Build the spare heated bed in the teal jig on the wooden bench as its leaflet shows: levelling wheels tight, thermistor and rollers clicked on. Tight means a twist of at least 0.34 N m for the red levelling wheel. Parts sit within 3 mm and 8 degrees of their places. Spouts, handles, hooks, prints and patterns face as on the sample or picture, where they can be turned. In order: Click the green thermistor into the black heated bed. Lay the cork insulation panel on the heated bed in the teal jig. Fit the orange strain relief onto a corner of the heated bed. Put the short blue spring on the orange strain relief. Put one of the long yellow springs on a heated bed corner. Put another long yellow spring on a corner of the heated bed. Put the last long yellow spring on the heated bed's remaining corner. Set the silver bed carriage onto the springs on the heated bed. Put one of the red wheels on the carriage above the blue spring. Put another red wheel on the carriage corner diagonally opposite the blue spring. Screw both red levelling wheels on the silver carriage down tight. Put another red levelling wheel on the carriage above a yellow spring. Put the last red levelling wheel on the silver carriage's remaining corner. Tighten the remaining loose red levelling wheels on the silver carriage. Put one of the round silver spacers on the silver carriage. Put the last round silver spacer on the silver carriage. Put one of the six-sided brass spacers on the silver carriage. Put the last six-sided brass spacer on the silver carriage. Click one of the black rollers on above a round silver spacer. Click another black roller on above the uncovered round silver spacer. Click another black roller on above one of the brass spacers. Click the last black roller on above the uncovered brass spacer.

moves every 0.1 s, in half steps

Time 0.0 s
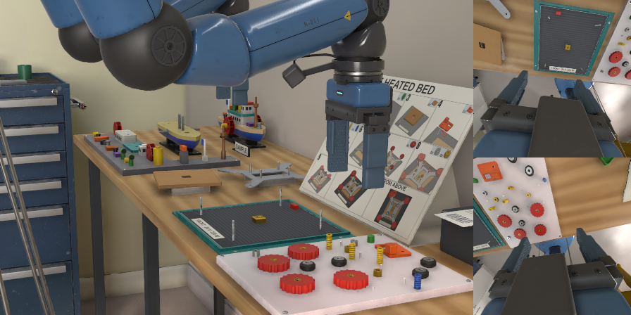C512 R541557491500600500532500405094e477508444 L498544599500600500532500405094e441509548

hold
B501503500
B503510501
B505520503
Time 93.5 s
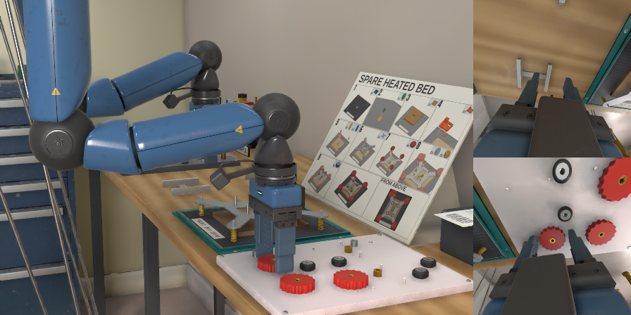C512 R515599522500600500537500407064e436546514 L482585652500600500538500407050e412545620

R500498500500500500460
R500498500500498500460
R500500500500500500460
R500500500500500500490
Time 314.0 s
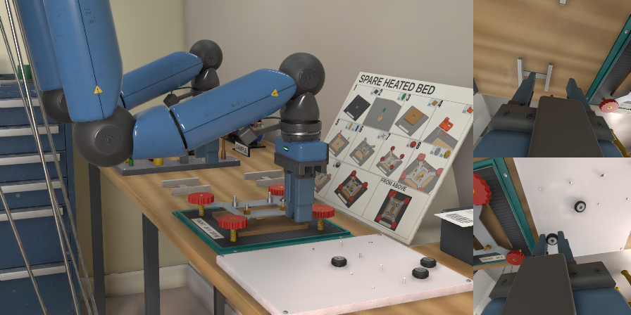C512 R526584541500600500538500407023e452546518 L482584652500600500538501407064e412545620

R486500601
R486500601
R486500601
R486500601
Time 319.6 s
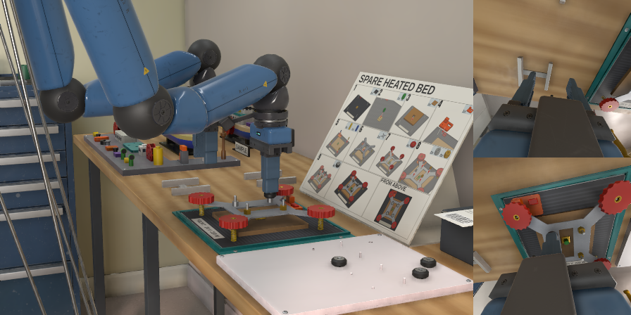C512 R517589599501600500539500408000e464539540 L482584651500600501538501407064e412545620

R499520498498500501534
R502504499
R503488501
R505480502
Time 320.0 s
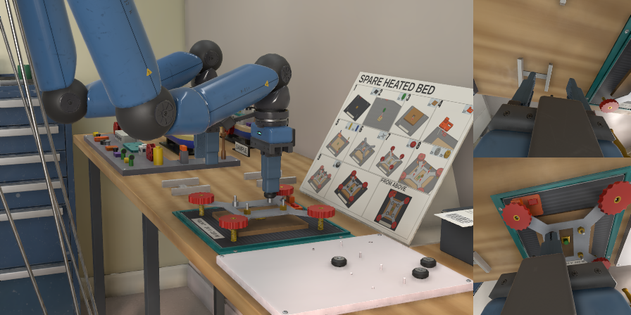C512 R517588599500600499539499408009e464540541 L482585652499600500538500407064e412546620

R505480502
hold
hold
hold
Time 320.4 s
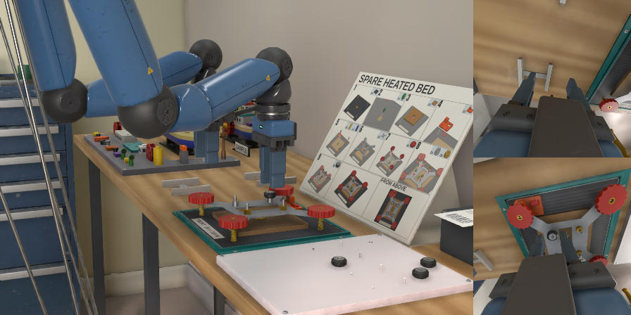C512 R518586599500600499539499408034e464539541 L482584652500600500538501407064e412545620

hold
R507500491
R514500480500500500503
R527500462
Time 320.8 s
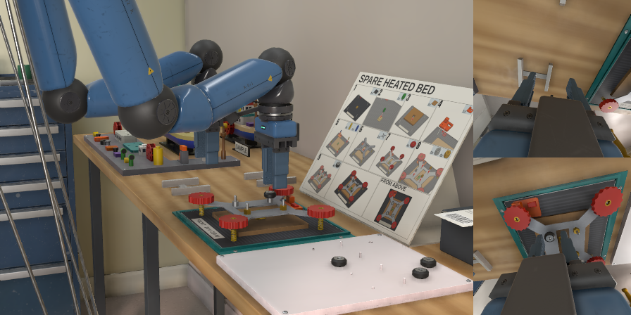C512 R520586597500600499538499408034e465539540 L482584652500600500538500407064e412545620

R542500446
R554500433
R559502425
R560502420
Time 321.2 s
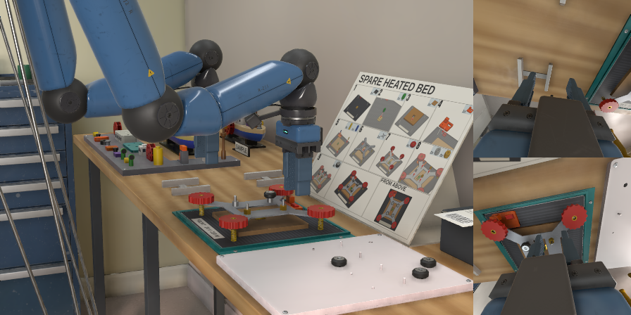C512 R531586583500600500539500408037e468540535 L482584652500600500538500407064e412545620

R562500419500500500500
R562500421
R562500421
R562500421
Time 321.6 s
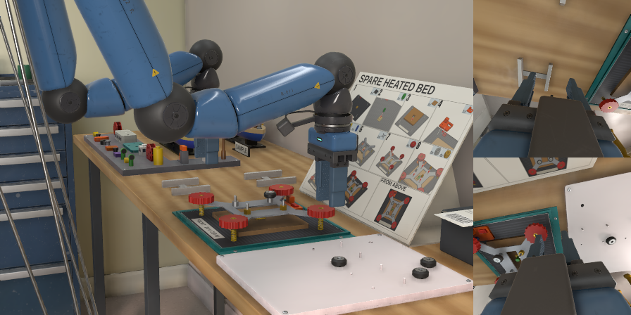C512 R545586565500600500539500408037e473539531 L482584652500600500538500407064e412545620

R562500419
R562500419
R561500422
R561500422
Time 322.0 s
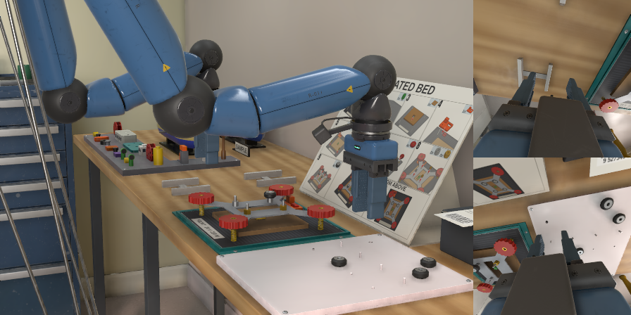C512 R558586547500600500539500408037e482536526 L482584652500600500538500407064e412545620

R561500422
R558500425
R554500433
R543500443500500500500
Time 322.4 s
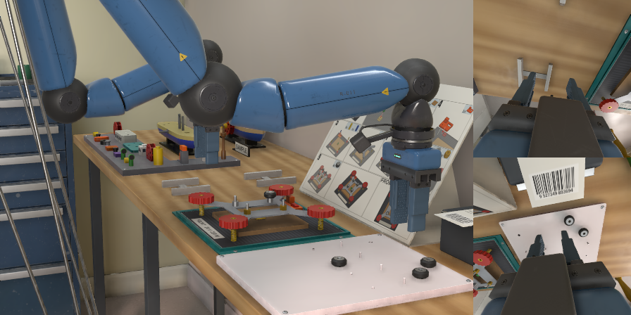C512 R571587531500600500539500408037e492530521 L482584652500600500538500407064e412545620

R533498456
R522498473
R513498484
R505500492
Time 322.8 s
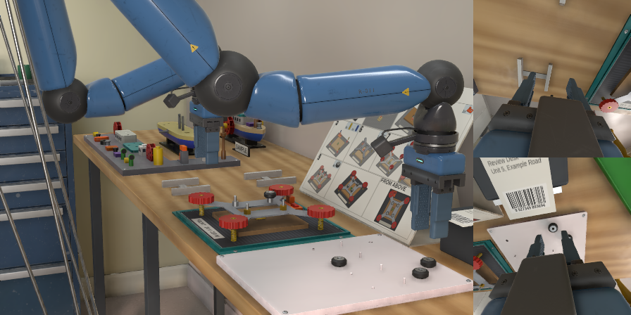C512 R577586524499600500539500408037e497526518 L482584652500600500538501407064e412545620

hold
hold
R498508501
R499518503
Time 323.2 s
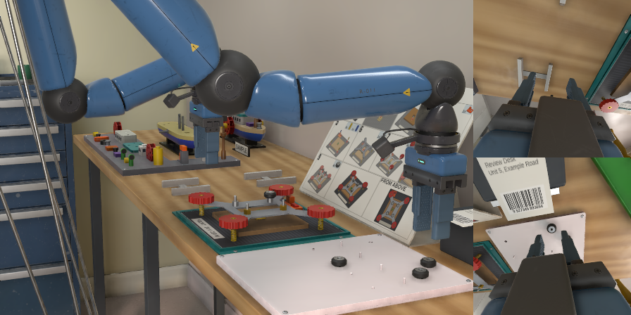C512 R577587523500600500539500408037e497526518 L482584652500600500538501407064e412545620

R499530503
R498540501
R498542501
R500534500501500497500
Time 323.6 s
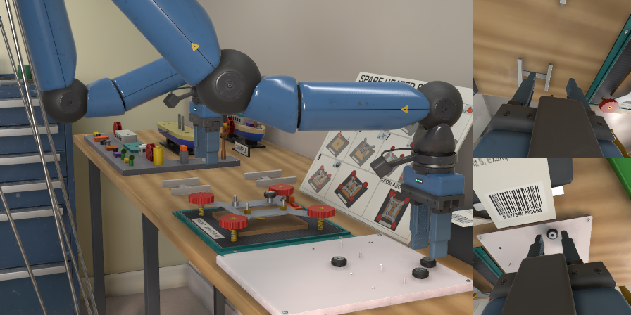C512 R577596524499600500539500408037e498526518 L482584652500600500538501407064e412545620

R500524500
R498516501
R500506500
hold
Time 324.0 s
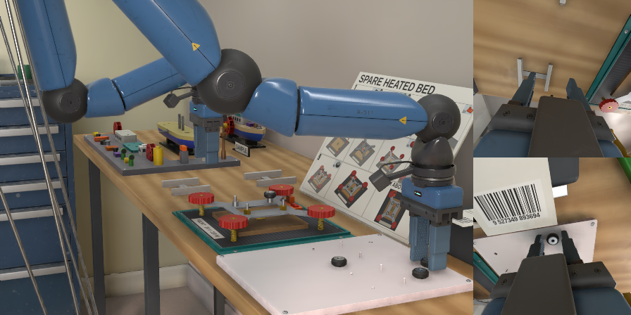C512 R577599524501600501539500408037e498526518 L482584652500600500538501407064e412545620

hold
R500498500500500500463
hold
hold
hold
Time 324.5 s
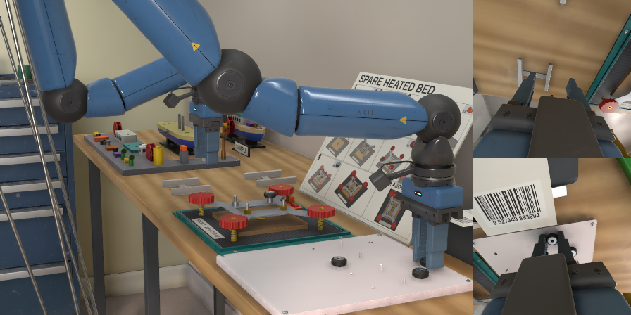C512 R577599524501600501539500408023e498526518 L482584652500600500538501407064e412545620

hold
hold
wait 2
R500488500
R498472501
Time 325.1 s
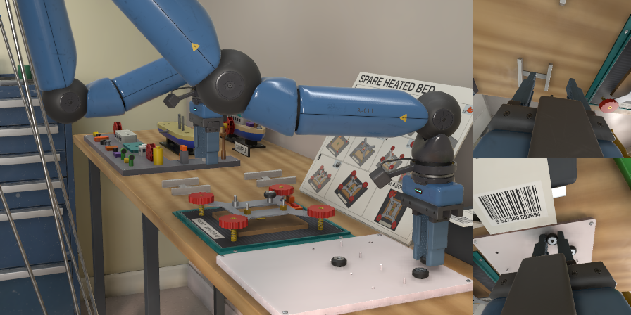C512 R577597524501600501539500408023e498526518 L482584652500600500538501407064e412545620

R496450501
R492436507
R474446522
R455466540
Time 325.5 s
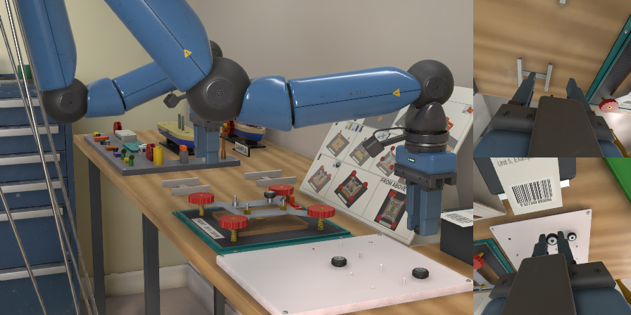C512 R573586527501600501538500408023e494529519 L482584652500600500538501407064e412545620

R436484558
R423496569
R418502573
R417502574
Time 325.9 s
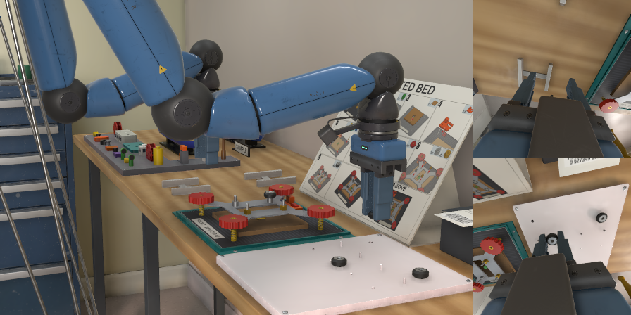C512 R556585542501600500539500408023e480537523 L482584652500600500538501407064e412545620

R417500574499500503500
R419500575
R419500575
R418502573
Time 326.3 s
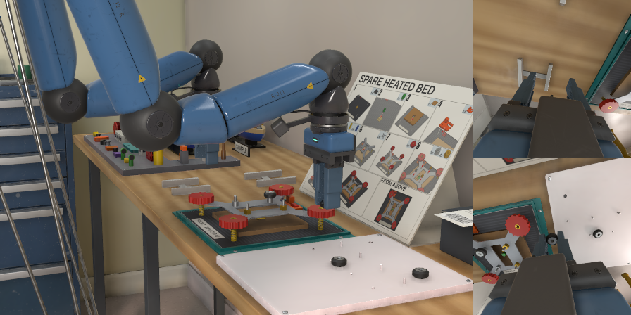C512 R538584559501600499539499408023e468541526 L482584652500600500538501407064e412545620

R418502573
R418500573
R419500575
R421500574
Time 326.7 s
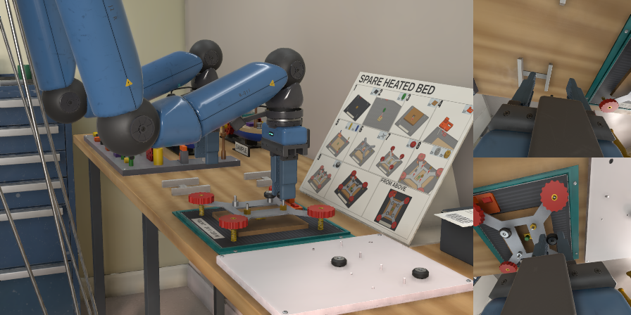C512 R520585575501600499539499408023e459544528 L482584652500600500538501407064e412545620

R424500571
R427500568
R437500555
R452500543
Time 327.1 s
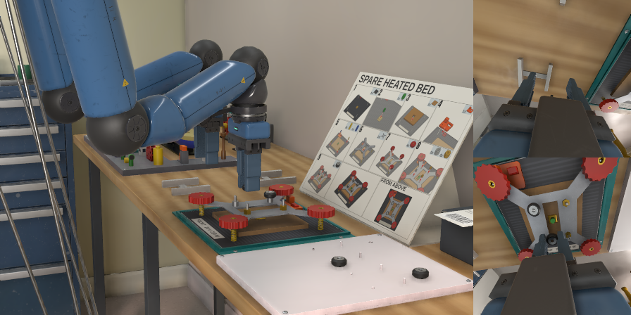C512 R505585589500600499539499408023e454544530 L482584652500600500538501407064e412545620

R469500531
R481500518
R492500507
hold
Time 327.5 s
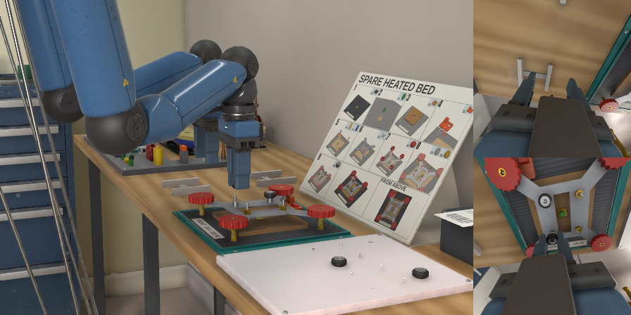C512 R501585592500600500539500408023e453544531 L482584652500600500538501407064e412545620

hold
R496506500
R490512497
R490514497
R495512498
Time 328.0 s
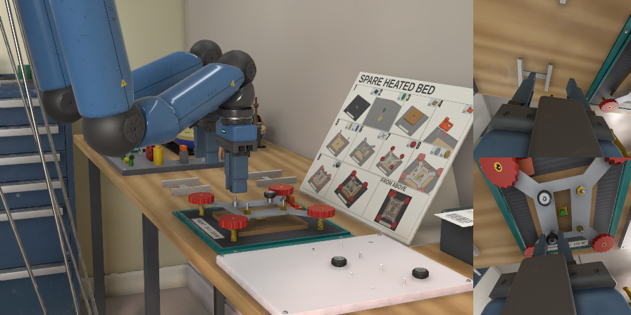C512 R500587592500600500539500408023e452544530 L482584652500600500538501407064e412545620

R497514499
R500514500
R500514500
R500512500
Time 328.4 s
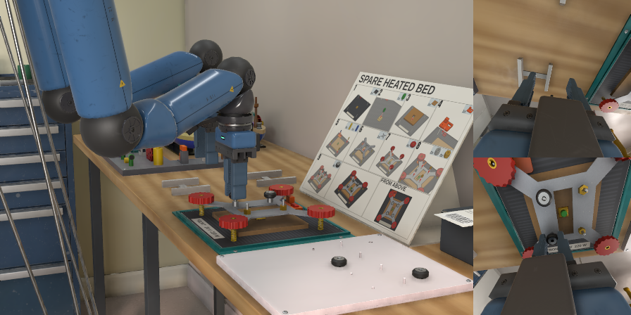C512 R500590592500600500539500408023e452545529 L482584652500600500538501407064e412545620

hold
hold
hold
hold
R500502500501500502511
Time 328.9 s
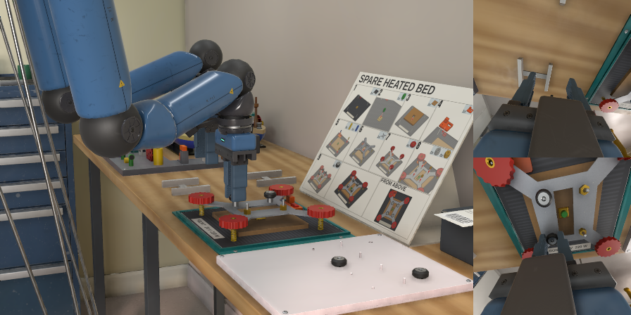C512 R500591592500600500539500408023e452545529 L482584652500600500538501407064e412545620

hold
hold
hold
R500500500
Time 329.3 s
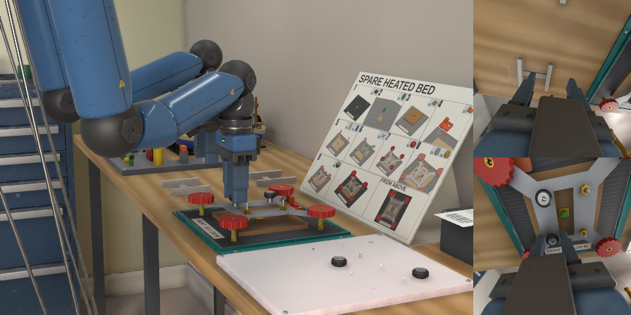C512 R500591592499600500539500408034e452545529 L482584652500600500538501407064e412545620

hold
hold
R500490500
R500482500
R500482500
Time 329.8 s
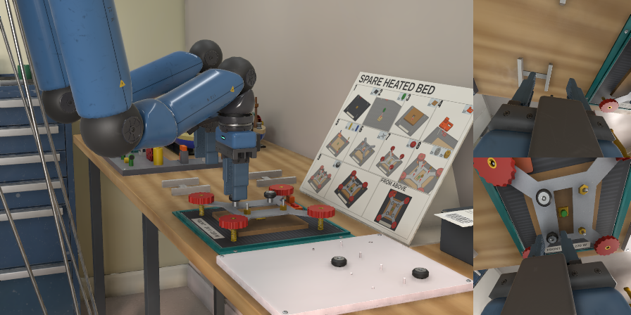C512 R500589592499600500539500408034e452545529 L482584652500600500538501407064e412545620

R500486500
R500490500
hold
hold
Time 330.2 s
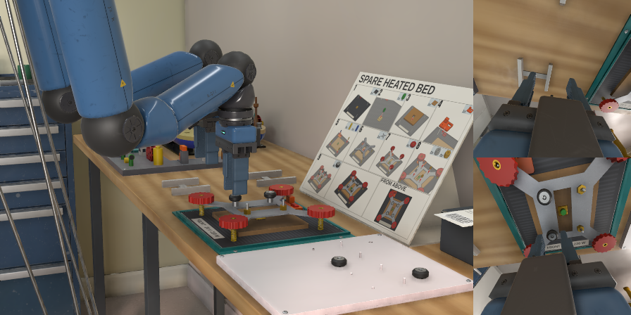C512 R500587592499600500539500408034e452544530 L482584652500600500538501407064e412545620

R500500500500500500466
hold
hold
R500500500
hold
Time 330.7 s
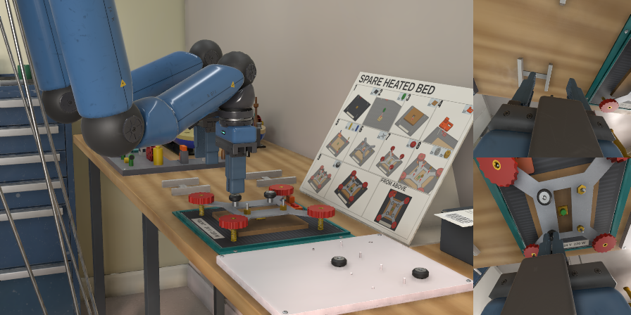C512 R500587592499600500539500408000e452544530 L482584652500600500538501407064e412545620

hold
R500500500
R500506500
R500514500
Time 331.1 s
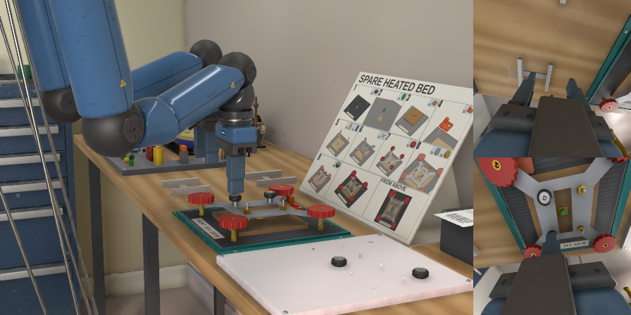C512 R500588592499600500539500408000e452544530 L482584652500600500538501407064e412545620

R500522500
R499524498
R499530498
R499534498
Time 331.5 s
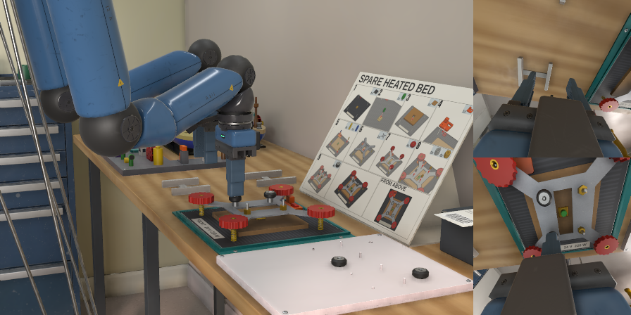C512 R500589592500600500538500408000e452544530 L482584651500600501538501407064e412545620

R499536498
R499534498
R499528498
R499518498500500500534
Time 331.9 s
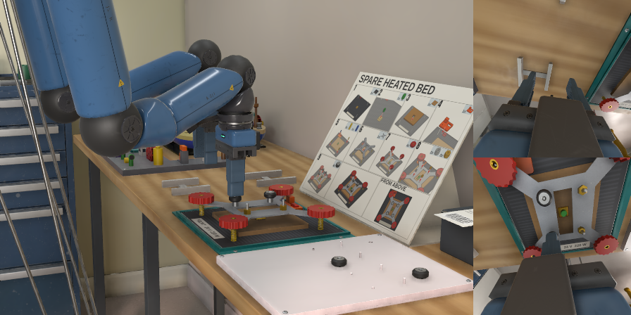C512 R500589592500600500538500408000e452544530 L482584652500600500538501407064e412545620

R502502499
R504486500
R505478502
R503482503500500500500
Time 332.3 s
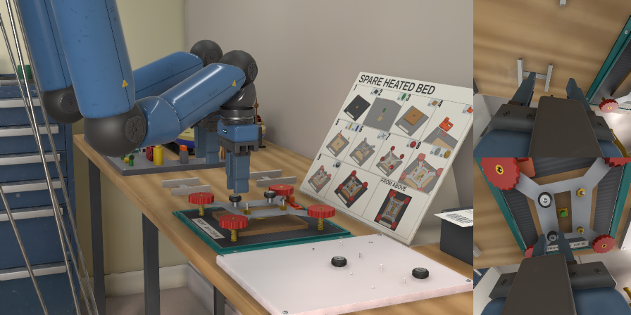C512 R501586592500600500539500408032e452544530 L483584652499600500538500407064e412545620

R501490502
hold
hold
hold
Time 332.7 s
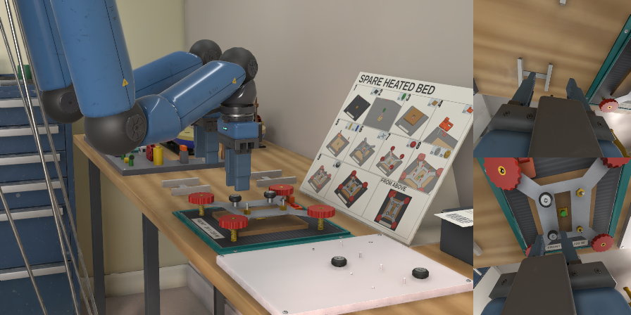C512 R501585592500600500538500408034e453544531 L482584652500600500538501407064e412545620

R507500491
R516500479500500500503
R529500464
R543502450
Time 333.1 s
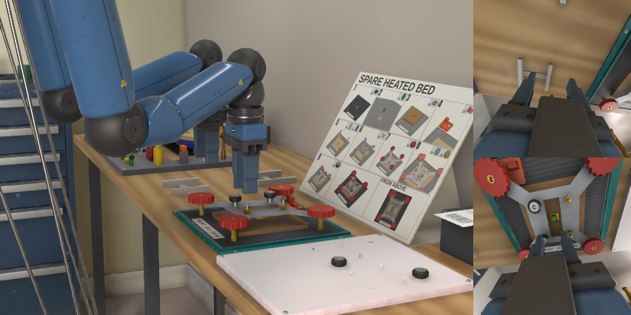C512 R506585586500600500538500408034e453544529 L482584652500600500538500407064e412545620

R557502436
R565500427
R566500424
R566502424
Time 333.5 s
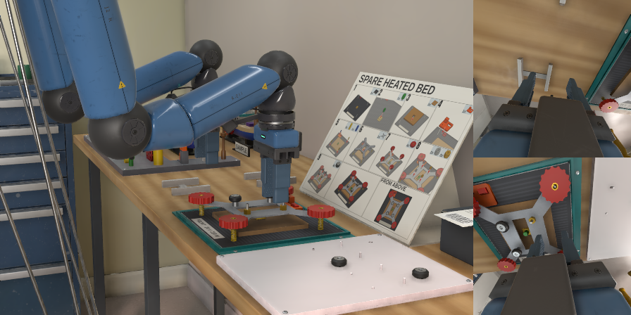C512 R520586570500600500538500408037e456544526 L482584652500600500538500407064e412545620

R566502424
R566500424
R566500424
R566500424
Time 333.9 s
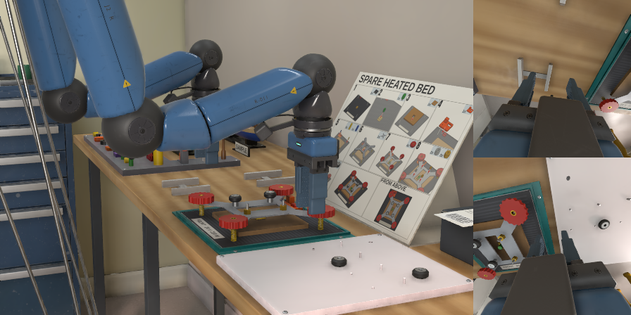C512 R535586553500600500539500408037e461544524 L482584652500600500538500407064e412545620

R566500424
R568500424
R568500424
R566500424
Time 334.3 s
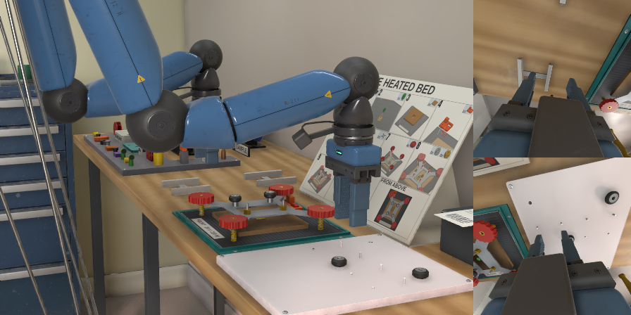C512 R549586536499600500539500408037e471541521 L482584652500600500538500407064e412545620

R566500424
R564500425
R561500430
R557500436
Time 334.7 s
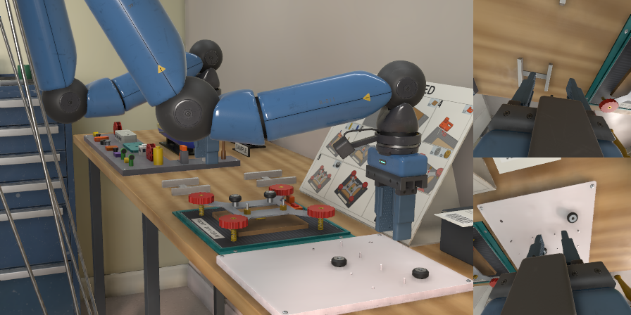C512 R564587520499600500539500408037e483536517 L482584652500600500538500407064e412545620

R546500446
R534500460
R524498474
R513498484
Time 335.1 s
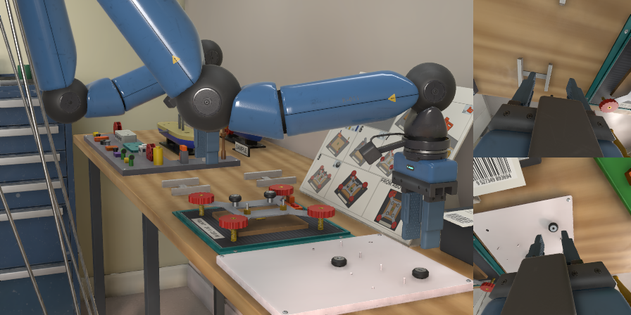C512 R571587512500600500539500408037e491531514 L482584652500600500538501407064e412545620

R506500493
hold
R500498500
hold
R498500501
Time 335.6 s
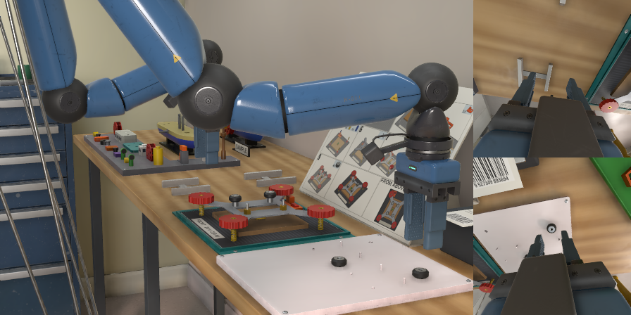C512 R571587511500600500539500408037e491531513 L482584652500600500538501407064e412545620

R498508501
R500516500
R498530501
R498540501
